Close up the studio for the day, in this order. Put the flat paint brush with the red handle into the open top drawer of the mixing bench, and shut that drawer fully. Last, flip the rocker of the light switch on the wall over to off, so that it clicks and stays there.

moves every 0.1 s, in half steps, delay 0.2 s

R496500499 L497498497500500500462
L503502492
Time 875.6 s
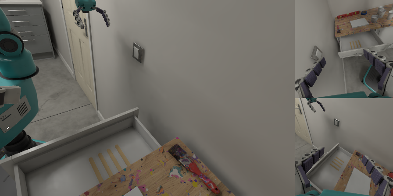C539 R444542305547546575586492450116e342501335 L446561452549558435421499439116e330500429

R497500497 L511508481
L532520461502498501500
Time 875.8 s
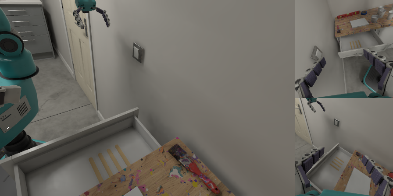C539 R444542305547546575586492450116e342501335 L446561451549558435421499439108e330500429

L553532438
L570544419504498500500
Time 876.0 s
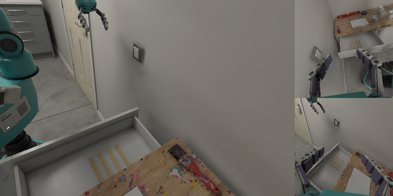C539 R444542305547546575586492450116e342501335 L448563449549558435421499439078e330500430

L579550408504498500500
L585554403
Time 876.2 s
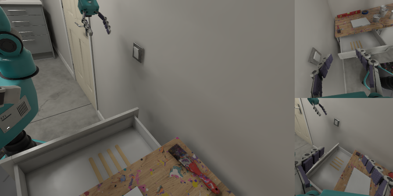C539 R444542305547546575586492450116e342501335 L455568441549559436421500439078e331499432

L586554400504496501500
L586554400
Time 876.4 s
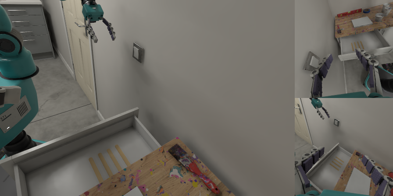C539 R444542305547546575586492450116e342501335 L463572434550560437421500438078e335499435

L587554398504496500500
L587554398504496500500
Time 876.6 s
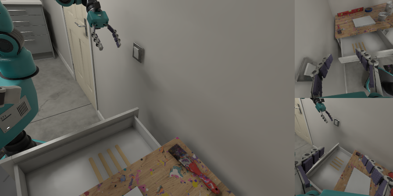C539 R444542305547546575586492450116e342501335 L468576427550560438422500438078e341498438

L587554398
L589552399504496500500
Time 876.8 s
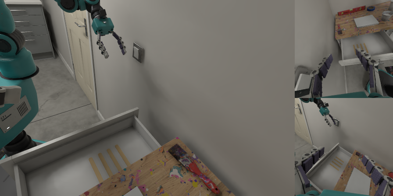C539 R444542305547546575586492450116e342501335 L478582417550561439422501437078e347498439

L588554400
L588554400504496500500
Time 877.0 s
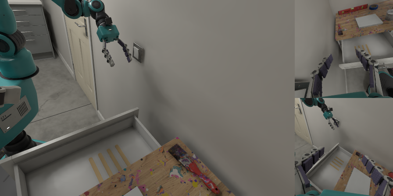C539 R444542305547546575586492450116e341501335 L483585411551562440423501436078e356499439

L586554400
L589554399504498501500
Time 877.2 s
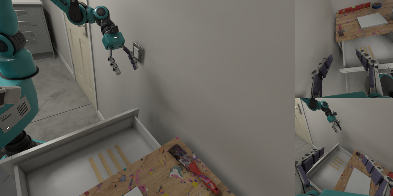C539 R444542305547546575586492450116e341501335 L493591401551563441423502436078e364501438

L589554399504498501500
L589556399504496501500
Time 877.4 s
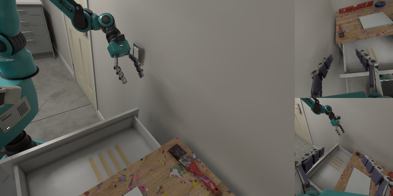C539 R444542305547546575586492450116e341501335 L498595395551563442424502435078e373504436

L586556400504496500500
L586556400504496500500
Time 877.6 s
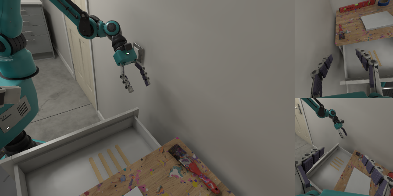C539 R444542305547546575586492450116e341501335 L506599386551564443424502435078e381508433

L588556400
L588556400504498501500
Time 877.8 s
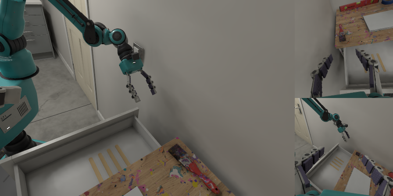C539 R444542305547546575586492450116e341500335 L513604378552565444425503434078e389512429

L588558400504496501500
L588558400504496501500
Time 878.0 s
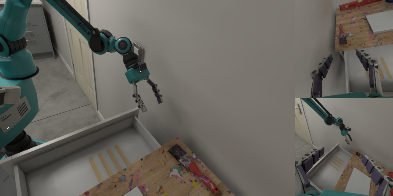C539 R444542305547546575586492450116e341500335 L521609370552565445425503434078e396518425

L587558402504496500500
L587558404
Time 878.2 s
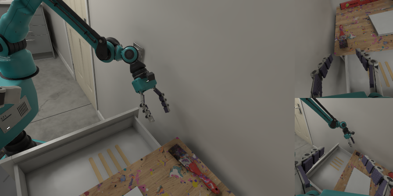C539 R444542305547546575586492450116e341500335 L530615360552567446426504433078e403525421

L583560409504498500500
L568554425
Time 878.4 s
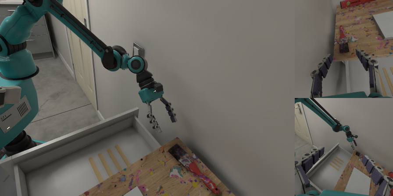C539 R444542305547546575586492450116e341500335 L536619354552567447426504433078e409533416

L549542443503498499500
L527526467
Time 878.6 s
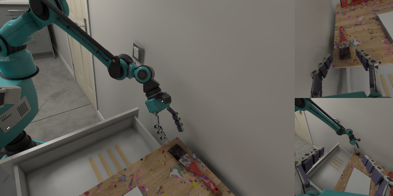C539 R445542305547546575586492450116e341500335 L544625346552568448426505433078e414543412

L513512483
hold
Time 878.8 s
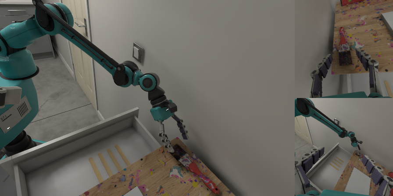C539 R445542305547546575586492450116e341500336 L546627343552568449427505432078e416548410

hold
hold
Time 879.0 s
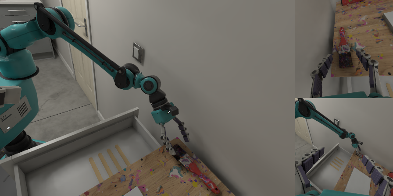C539 R444542305547546575586492450116e341500336 L546627343552568449427505432078e417549410

hold
hold
hold
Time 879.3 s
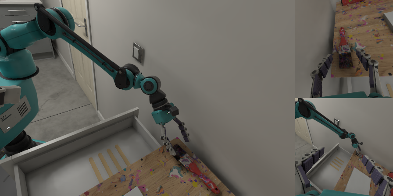C539 R444542305547546575586492450116e341500335 L547628343553568449427505432078e417549410

L496496499
hold
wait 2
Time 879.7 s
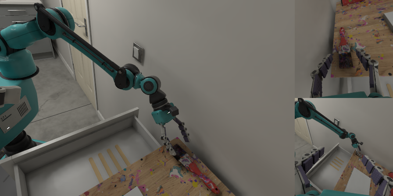C539 R444542305547546575586492450116e341500335 L546627343553568449427505432078e417549410

L503504492
L509512486
L522526476
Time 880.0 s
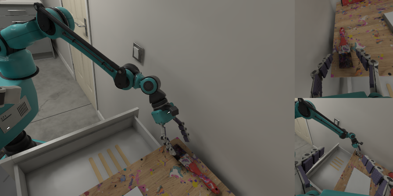C539 R444542305547546575586492450116e341500335 L546627343553568449427505432078e417549410

L530536471
L531540469
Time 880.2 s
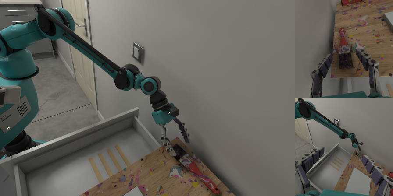C539 R444542305547546575586492450116e341500335 L547629342552568449427505432078e418553409

L528538470
L520530475
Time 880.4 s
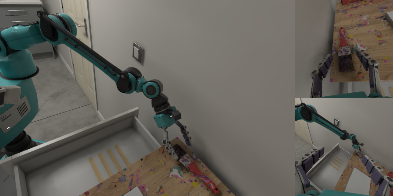C539 R444542305547546575586492450116e341500335 L550632339552568449427505432078e420560407

L513520481
L506512489
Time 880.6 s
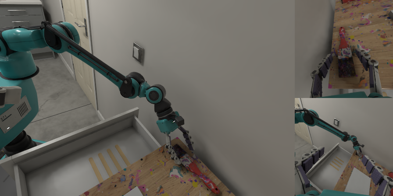C539 R444542305547546575586492450116e341500336 L554636336552568449427505432078e422566406

L500504496500500500500
hold
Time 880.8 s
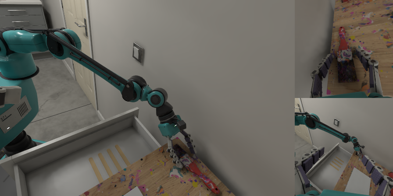C539 R444542305547546575586492450116e341500336 L555637335552568449427505432078e422569406

L496498499500500500460
L498498499500500500460
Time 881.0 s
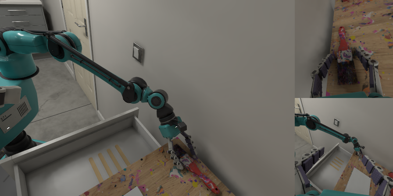C539 R444542305547546575586492450116e341500336 L555638335552568449427505432078e422570406

L498498499500500500460
L496498499500500500460
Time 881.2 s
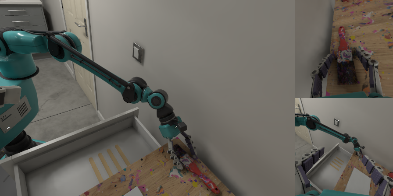C539 R444542305547546575586492450116e341500335 L555638335552568449427505432072e423570406

L496498499500500500460
L496498499500500500490
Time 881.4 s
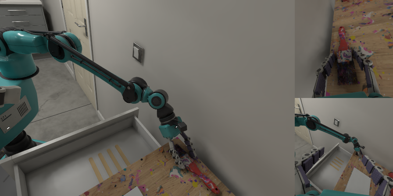C539 R444542305547546575586492450116e341500335 L555637335552568449427505432050e423570406

L496496499500500500490
L495486502500500500490
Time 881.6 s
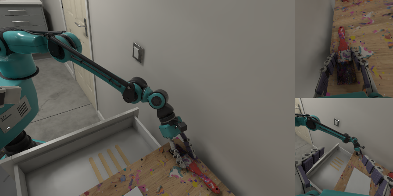C539 R444542305547546575586492450116e341500335 L555637335552568449427505432050e423570406

L492472505
L488452510
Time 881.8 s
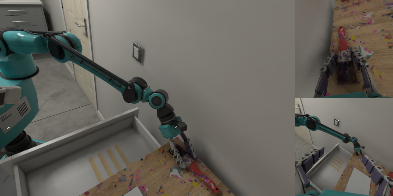C539 R444542305547546575586492450116e341500335 L555637335552568449427505432050e423570406

L484438513
L486438514
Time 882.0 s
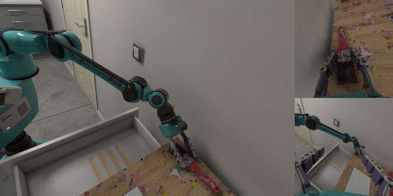C539 R445542305547546575586492450116e341500335 L554635336552568449427505432050e422566406

L490450511
L493468506
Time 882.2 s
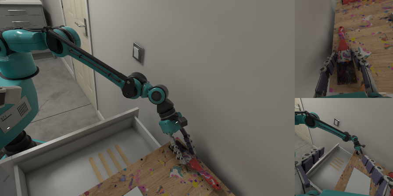C539 R444542305547546575586492450116e341500335 L553630337552568449427505432050e421561407

L496484500
hold
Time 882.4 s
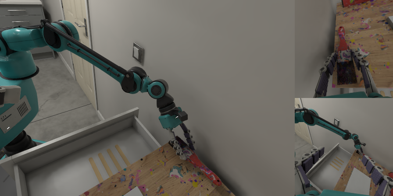C539 R444542305547546575586492450116e341500335 L553626338552568449427505432050e420558408

hold
hold
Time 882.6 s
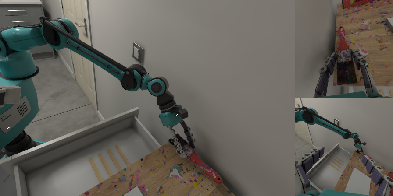C539 R444542305547546575586492450116e341500335 L553625338552568449427505432050e420558408

hold
L486496508
L473494520
L448488543504498501500
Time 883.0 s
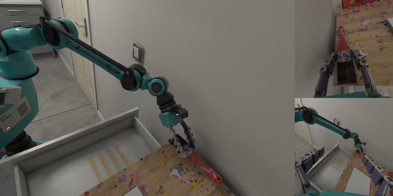C539 R444542305547546575586492450116e341500335 L552625338552568449427505432050e420557408

L426484562505498504500
L407480579510498508500
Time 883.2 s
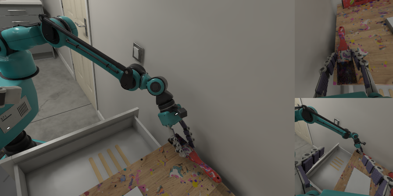C539 R445542305547546575586492450116e341500335 L550625340552568449427505432050e418551409

L398480586513498511500
L394482591518496515500
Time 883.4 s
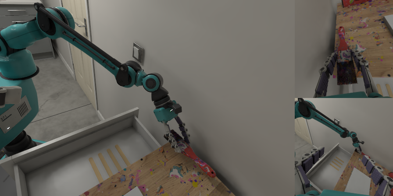C539 R444542305547546575587492451116e341500335 L542623347552570451427505431050e413542412

L392486590520496516500
L390490589520496516500
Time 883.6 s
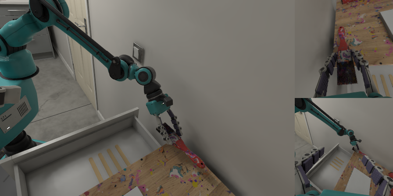C539 R444542305547546575587492450116e341500335 L534621355550573454428506431050e408533415

L390498589517496513500
L392512590515498512500
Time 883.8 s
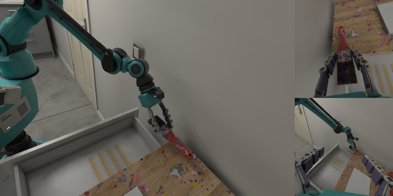C539 R444542305547546575587492450116e341500335 L527621361548577458428506431050e403526418

L396530585510498508500
L405558573
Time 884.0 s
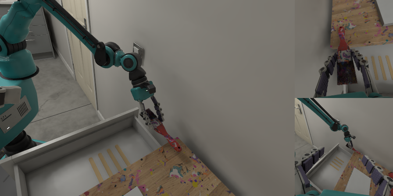C539 R444542305547546575587492451116e341500335 L518621368546580462429507430050e397520421

L416582559502498501500
L441606533497500497500
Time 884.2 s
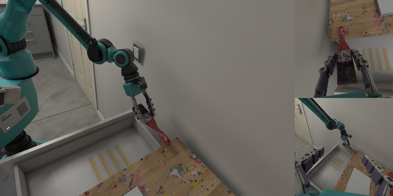C539 R444542305547546575587492450116e341500335 L510623376545582464429508430050e394517423

L464620506491500495500
L491624473488502491500
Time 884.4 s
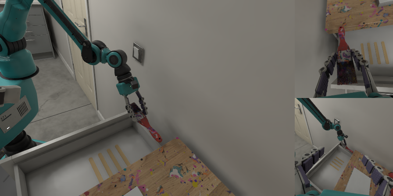C539 R444542305547546575586492450116e341501335 L502633381546581464430508429050e395518424

L512618449485502488500
L527606433485502488500
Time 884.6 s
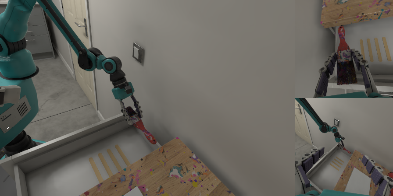C539 R444542305547546575586492450116e341501335 L501641381547580462430507429050e401523422

L534594425485502488500
L538582427486500491500
